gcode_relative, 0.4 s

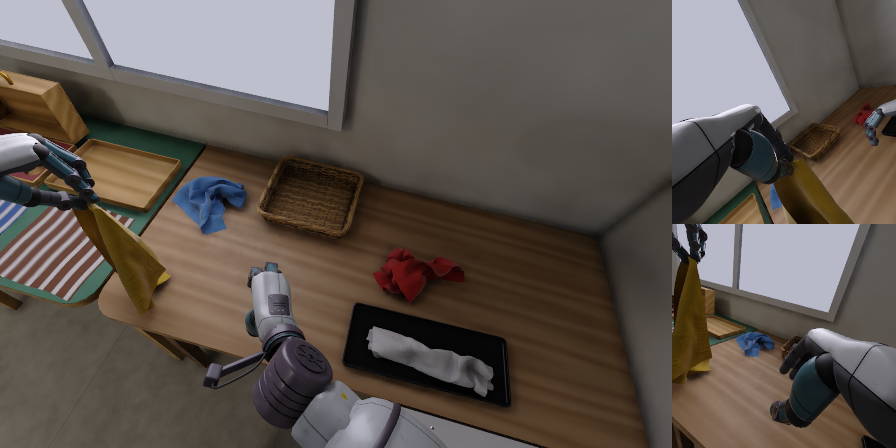R 610 30 143, 9 45 -89, 87 40 29, 50, tips 21 23 153, 30 93 155, 6 93 154. L 574 326 325, 34 -24 -91, -90 20 -39, 0, tips 22 -48 154, 31 -66 156, 6 -63 155. Base. Camera 440 -192 777, 54 22 -81, 46 -89 7

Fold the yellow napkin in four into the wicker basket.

T1 G91 G1 X1.2 Y-6.6 Z5.3 A9.6 B6.4 C-7.1 S50.0
T2 G91 G1 X12.7 Y-16.6 Z25.8 A-3.6 B-0.6 C0.9 S0.0
